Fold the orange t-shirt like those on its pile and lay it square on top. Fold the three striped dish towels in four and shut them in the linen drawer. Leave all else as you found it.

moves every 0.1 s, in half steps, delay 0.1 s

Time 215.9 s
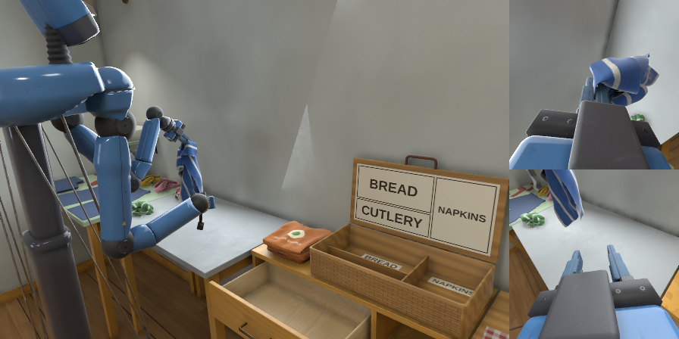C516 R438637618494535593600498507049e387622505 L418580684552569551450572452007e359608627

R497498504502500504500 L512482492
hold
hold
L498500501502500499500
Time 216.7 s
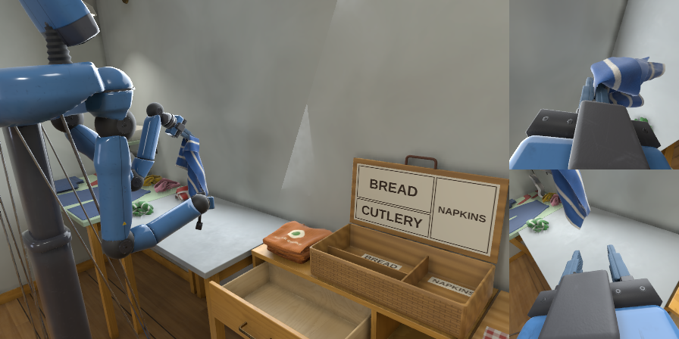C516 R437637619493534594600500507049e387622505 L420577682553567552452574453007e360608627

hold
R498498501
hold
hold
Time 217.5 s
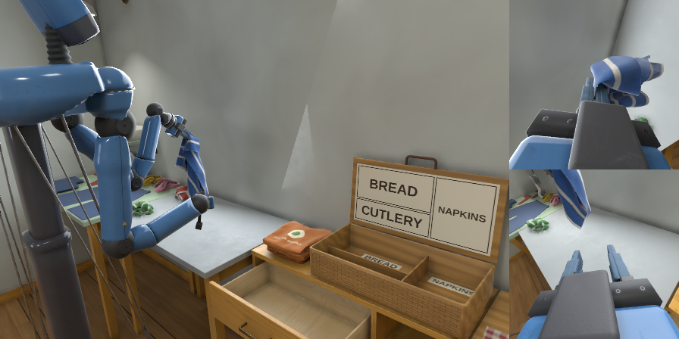C516 R437637619493534594600500507049e387622505 L420577682553567552452575453007e360608627

hold
hold
hold
hold
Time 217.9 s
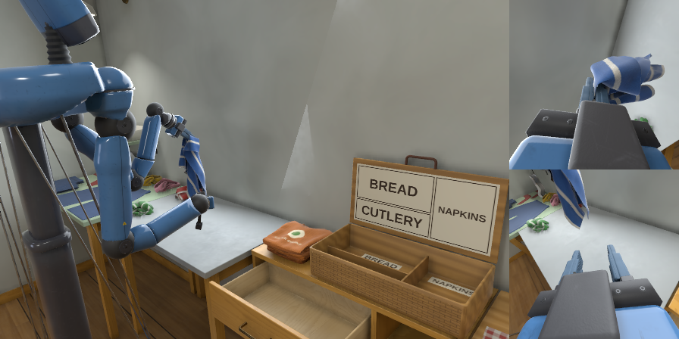C516 R437637619493534594600500507049e387622505 L420577682553567552452575453007e360608627

hold
hold
hold
hold
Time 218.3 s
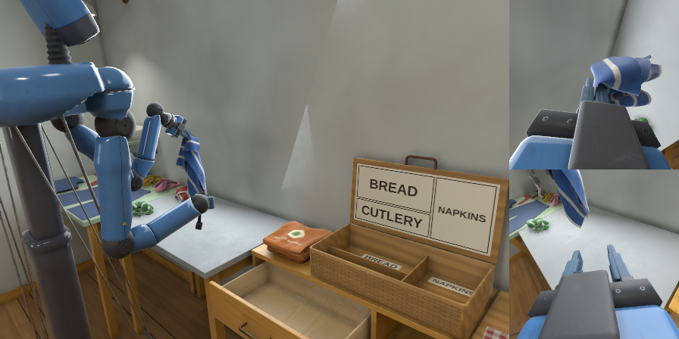C516 R437637619493534594600500507049e387622505 L420577682553567552452575453007e360608627

hold
hold
hold
hold
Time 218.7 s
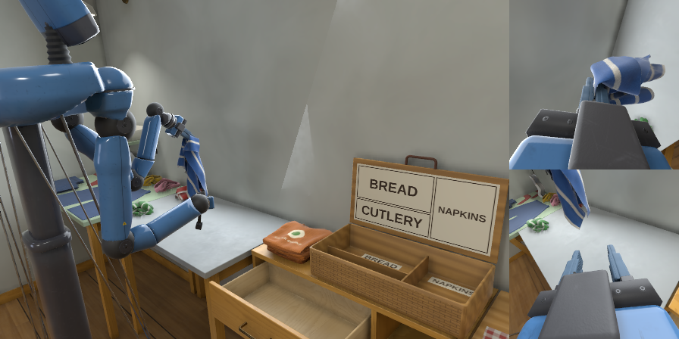C516 R437637619493534594600500507049e387622505 L420577682553567552452575453007e360608627

hold
hold
hold
hold
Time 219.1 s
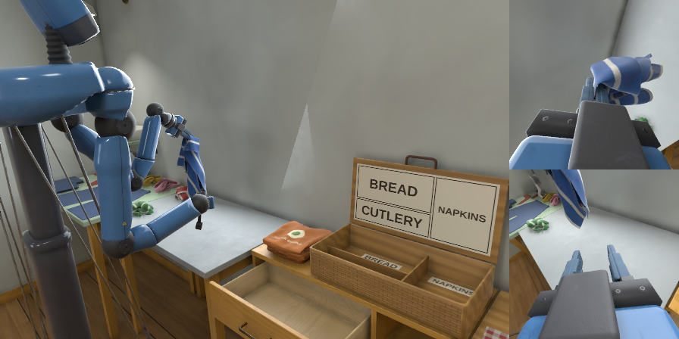C516 R437637619493534594600500507049e387622505 L420577682553567552452575453007e360608627

hold
hold
hold
hold
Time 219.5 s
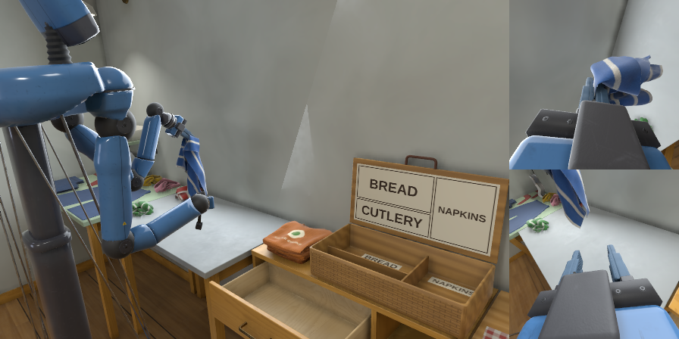C516 R437637619493534594600500507049e387622505 L420577682553567552452575453007e360608627

hold
hold
hold
hold
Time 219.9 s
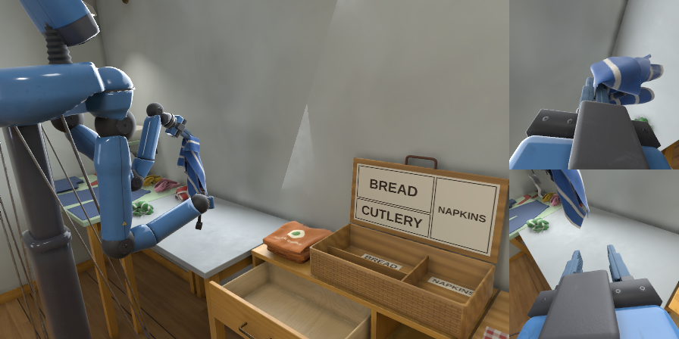C516 R437637619493534594600500507049e387622505 L420577682553567552452575453007e360608627

hold
hold
hold
hold
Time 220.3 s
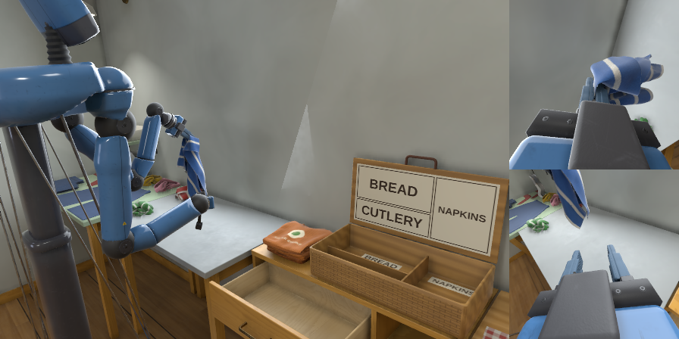C516 R437637619493534594600500507049e387622505 L420577682553567552452575453007e360608627

hold
hold
hold
R498506514503500501500
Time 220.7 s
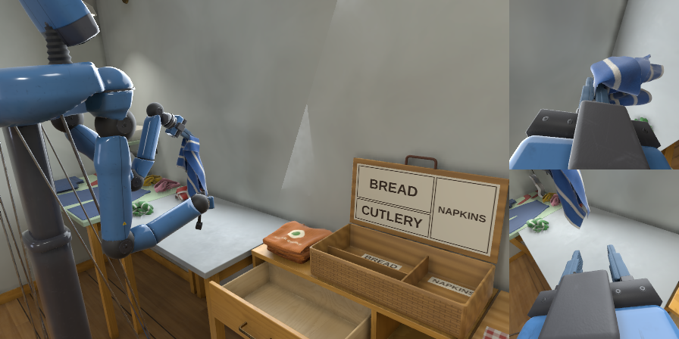C516 R437637619493534594600500507049e387622505 L420577682553567552452575453007e360608627

R497512530507498501497
R496516547510496502500
R495518556512496501500
R494520561513496500500
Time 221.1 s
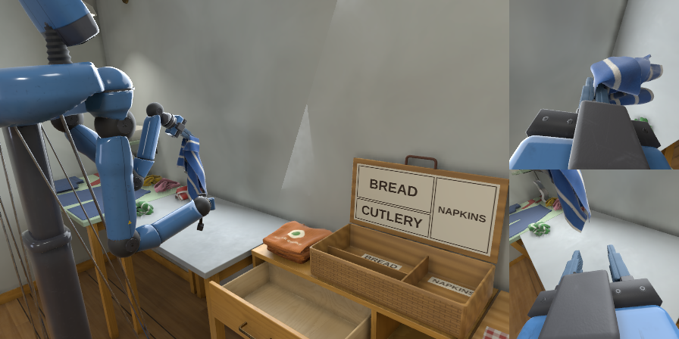C516 R436640627491528595600501509049e391623508 L420577682553567552452575454007e360608627

R494518561514496502494
R493516562514496502500
R492516560514496502496
R492514560513496503500
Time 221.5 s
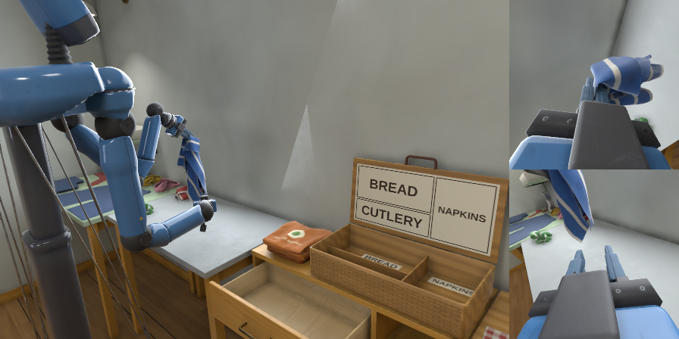C516 R435644641487517598599500513036e398624516 L420577682553567552452574453007e360608627

R491512563512496501497
R492512564513496500500
R491510563514496502497
R491508563513496503500
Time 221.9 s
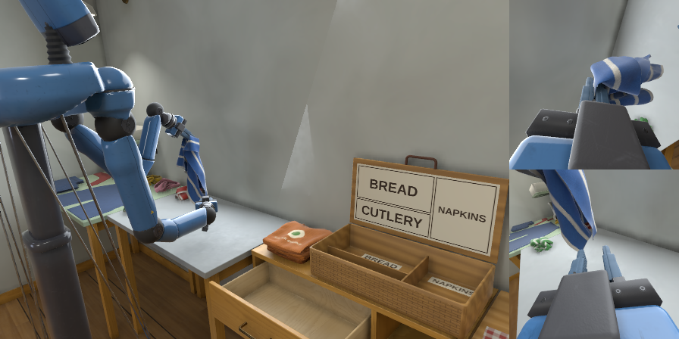C516 R433647657484505598599500516030e406622532 L420577682553567552452574453007e360608627

R491506563512498501500
R489506563
R489506563
R489504563
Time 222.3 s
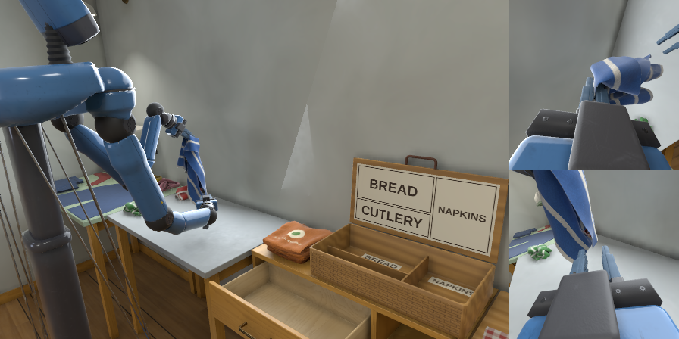C516 R430648672483500599599500517030e411617546 L420577682553567552452575453007e360608627

R487502560
R490500547
R494500532
R496500515
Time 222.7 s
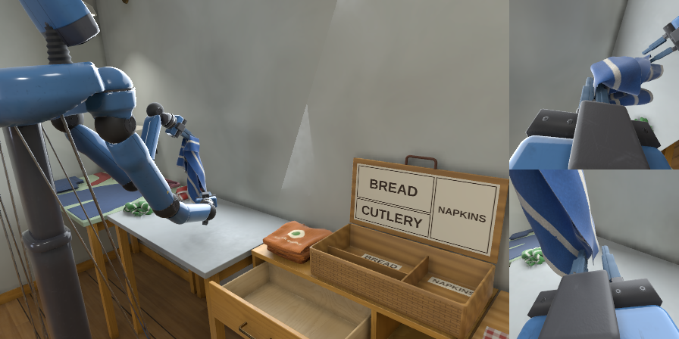C516 R428649682483500598598500517030e413612557 L420577683553567552452574453007e360608627

hold
hold
hold
R500500500
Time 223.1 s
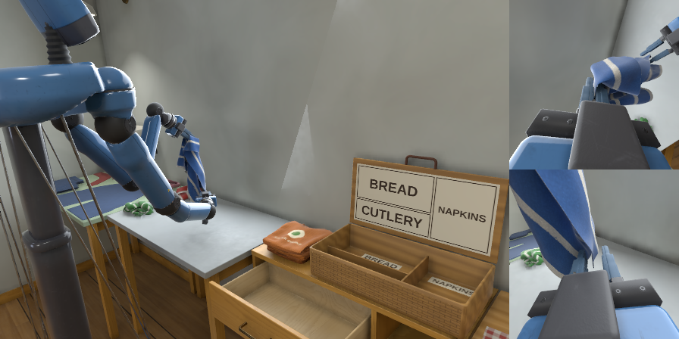C516 R428649683483500598598500517030e413611559 L420577682553567552452575454007e360608627

hold
hold
hold
hold
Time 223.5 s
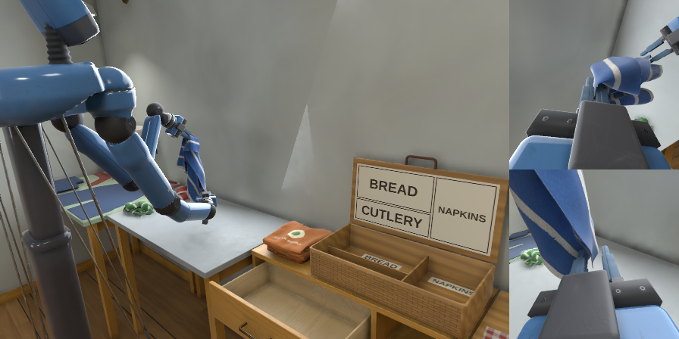C516 R428649683483500598598500517030e413611559 L420577683553567552452574453007e360608627

hold
hold
hold
hold
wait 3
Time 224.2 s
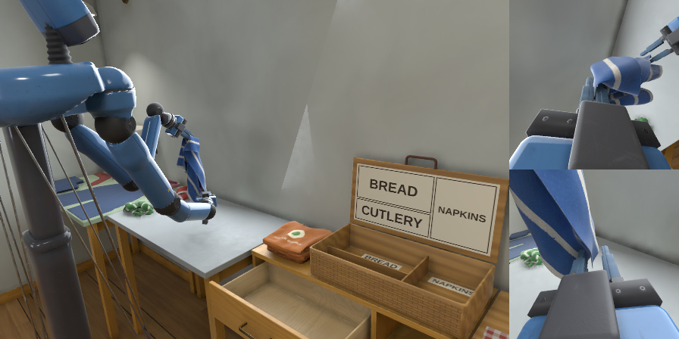C516 R428649683483500598598500517030e413611559 L420577683553567552452575453007e360608627

hold
hold
R500500500500498500484
hold
R500498500
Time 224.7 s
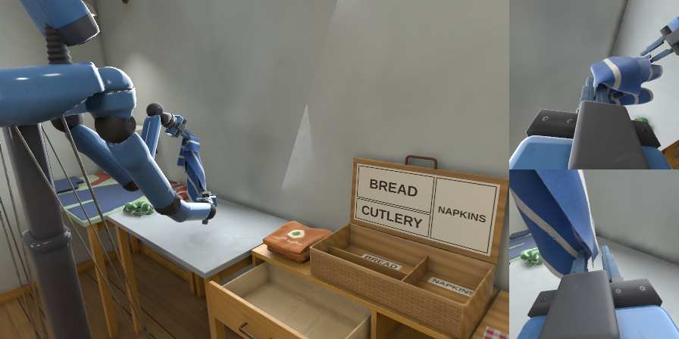C516 R428649683482500598598500518028e414611560 L420577682553567552452575453007e360608627

hold
hold
hold
R500500500500500500486
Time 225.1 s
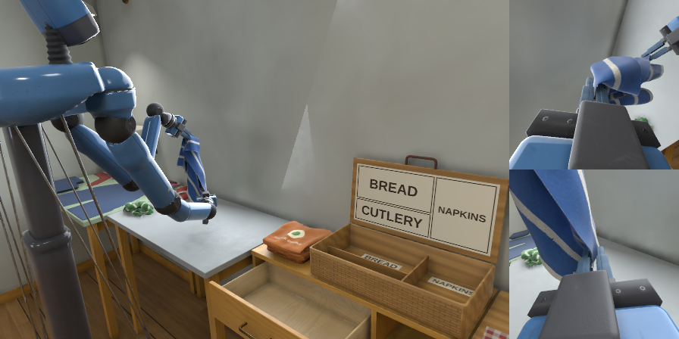C516 R428649683482500598598500518014e414611559 L420577682553567552452575453007e360608627

hold
hold
hold
hold
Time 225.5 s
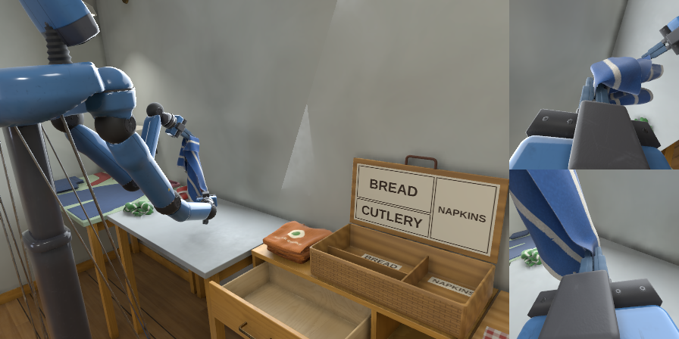C516 R428649683482500598598500518006e414610560 L420577683553567552452575453007e360608627

hold
hold
hold
R500498500500502500500
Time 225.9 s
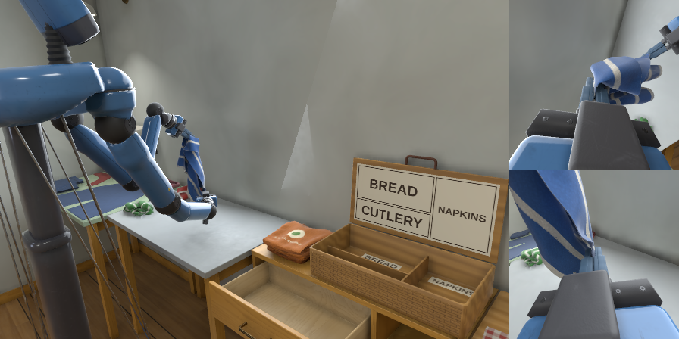C516 R428649683482500598598500518006e414610560 L420577682553567552452575453007e360608627

hold
hold
hold
L500500500
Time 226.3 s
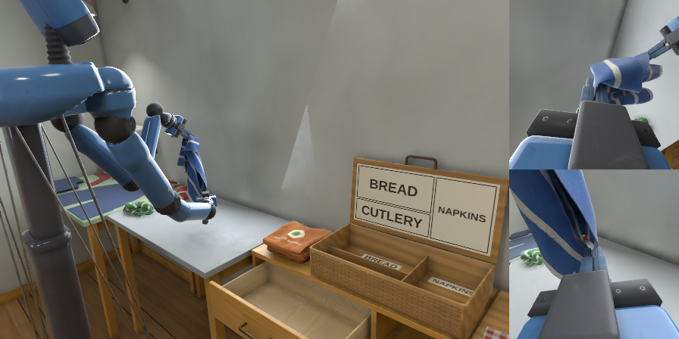C516 R428649683482500598598500518006e414611559 L420577682553567552452575453007e360608627

hold
R499500498
hold
hold
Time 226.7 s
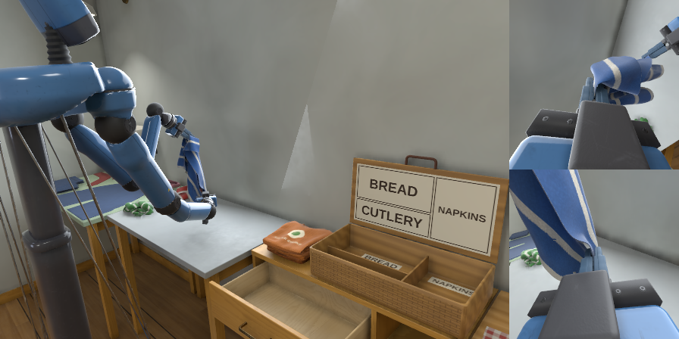C516 R428649683482500598598500518006e414611559 L420577683553567552452575453007e360608627

hold
hold
hold
R501500497501498493500 L496498504
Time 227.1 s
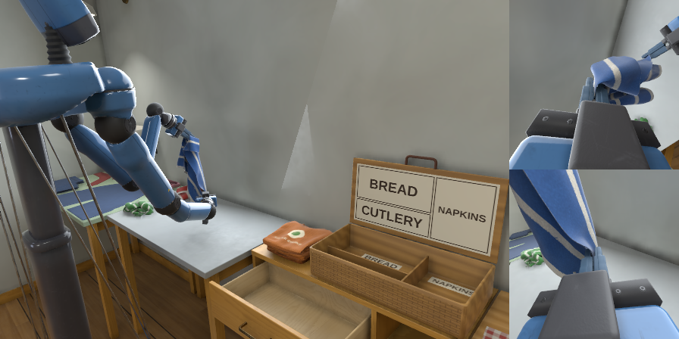C516 R428649683482500598598500518006e414611559 L420577683553567552452575453007e360608627

R506498495502498486500 L491498509
R507496492502496477500 L487500511
R508494489502494472500 L487500513497502499500
R510494488501494470500 L485500514
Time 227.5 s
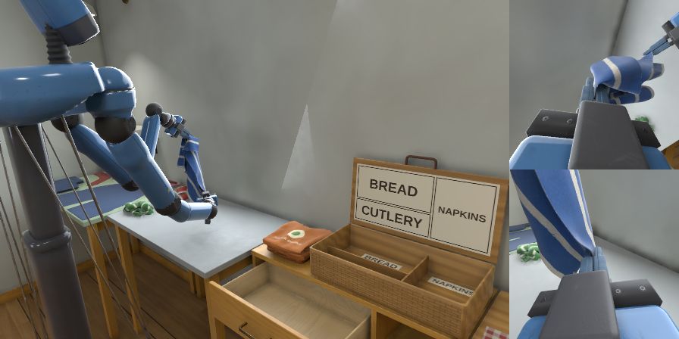C516 R429648682480502598597486520006e414611558 L418577685553567552452574453007e359608629

R512490488503496470500 L485502514499500498500
R509488487503494470500 L487504513
R509486487501494470500 L487502513499500498500
R512484488503494470500 L487502513
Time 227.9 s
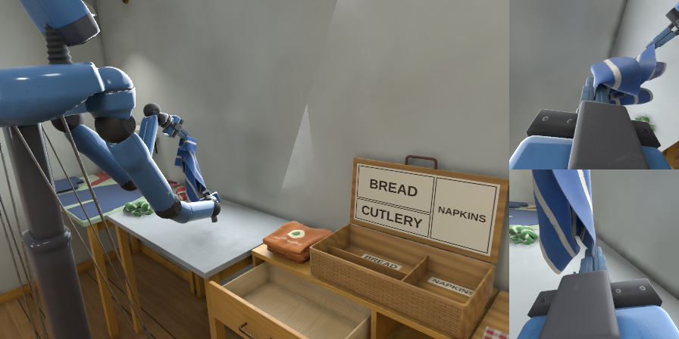C516 R432646679476505597590464524006e415613554 L415578688554567551453574453007e356608630

R511484486504496471500 L487504513
R511482486501494470500 L487504511499502498500
R511478486503494470500 L487504511
R509478487503494470500 L489506510
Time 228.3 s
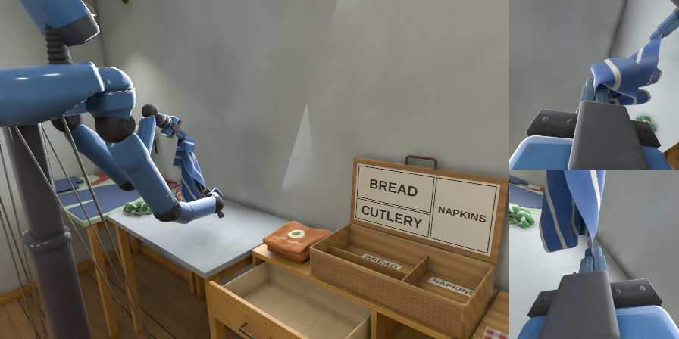C516 R434642676474509596578444527006e415615551 L412578691556567550453575453007e354609631

R511478486501494470500 L491506509
R511474486503494470500 L491506509497500499500
R510474484504496471500 L491506509
R510474484504494471500 L491508509
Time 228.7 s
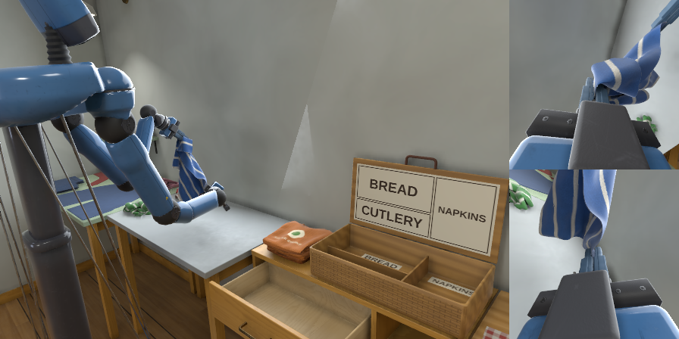C516 R436638673472514595564429529006e415616548 L410580693556567549453574452007e352609632

R511472486503494470500 L492508506499502498500
R510470484501494470500 L494508505
R510472484501494470500 L496508504
R512472483503494470500 L496508502499500498500
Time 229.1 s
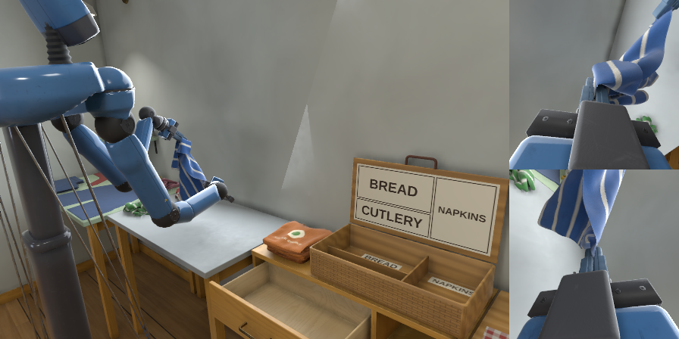C516 R439631669472519594542414530006e414617545 L408582695557567548453574452007e350610632

R511470481504496471500 L496508502
R509470482500498473500 L498508501499500498500
R510468484497502477500 L498510501497500499500
R512466483495512485500 L498514501496500496500
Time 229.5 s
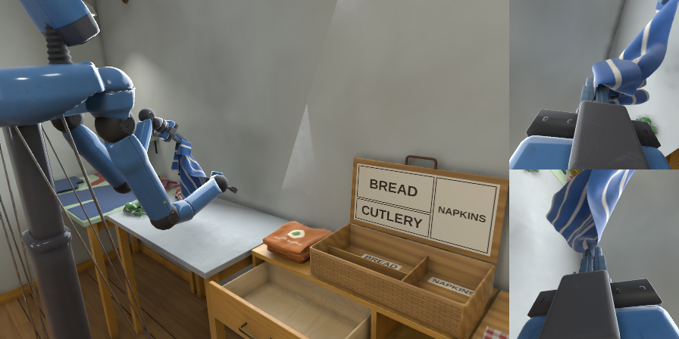C516 R441626666474523594524407530006e414618543 L408584695558567547454574451007e349611631

R510462479490522494500 L499518498495500494500
R509458478489528496500 L498522496495500494500
R512452474489528496500 L496526497495500494500
R512448474489528496500 L496530497495500494500
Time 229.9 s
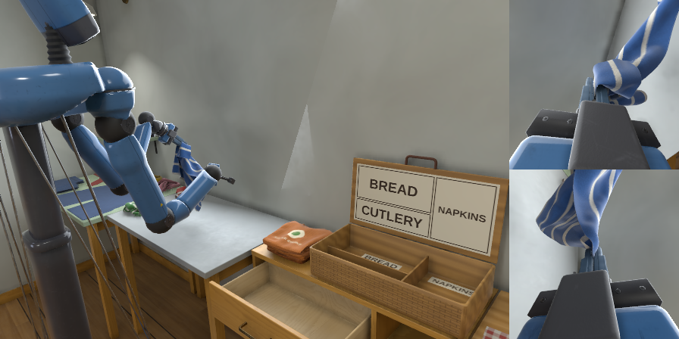C516 R443617661490531594521408533006e411620539 L408588695560566545457574448007e346613629

R510446475487528497500 L496534497493500495500
R510444475487528497500 L498536496493500495500
R508440476489528496500 L496536497495500494500
R506440477488528495500 L496534496495500494500
